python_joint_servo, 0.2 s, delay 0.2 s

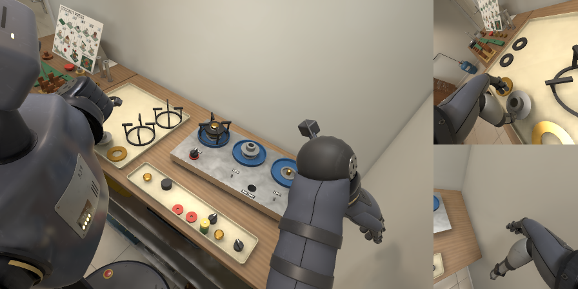R joints 85 18 -57 90 49 -103 55, 608 -59 432, 0 0 -100, 100 0 0, 96, tips 15 -12 123, 21 106 124, 4 106 125, -13 107 122, -28 104 102. L joints -60 -4 65 126 15 -77 76, -71 566 91, 0 0 -100, 52 -85 0, 52, tips 15 -14 124, 24 -80 125, 7 -80 125, -10 -40 66, -21 -39 60. Torso joints 822. Base. Camera 323 -285 871, 10 70 -71, 99 -6 9
right.servo_j([1.487, 0.322, -0.992, 1.570, 0.864, -1.806, 0.955])
right.gripper.move(0.096)
right.move_thumb(0.015, -0.012, 0.123)
right.move_index(0.021, 0.106, 0.124)
right.move_middle(0.004, 0.106, 0.125)
right.move_ring(-0.013, 0.107, 0.122)
right.move_little(-0.028, 0.104, 0.102)
left.servo_j([-1.055, -0.070, 1.127, 2.192, 0.256, -1.336, 1.325])
left.gripper.move(0.052)
left.move_thumb(0.015, -0.014, 0.124)
left.move_index(0.024, -0.080, 0.125)
left.move_middle(0.007, -0.080, 0.125)
left.move_ring(-0.010, -0.040, 0.066)
left.move_little(-0.021, -0.039, 0.060)
torso.move(0.822)
base.move(0.000, 0.000, 0.000)

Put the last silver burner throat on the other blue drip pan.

right.servo_j([1.485, 0.322, -0.992, 1.571, 0.863, -1.804, 0.955])
left.servo_j([-1.057, -0.053, 1.097, 2.178, 0.239, -1.330, 1.354])
left.move_thumb(0.016, -0.014, 0.124)
left.move_ring(-0.010, -0.041, 0.066)
torso.move(0.823)
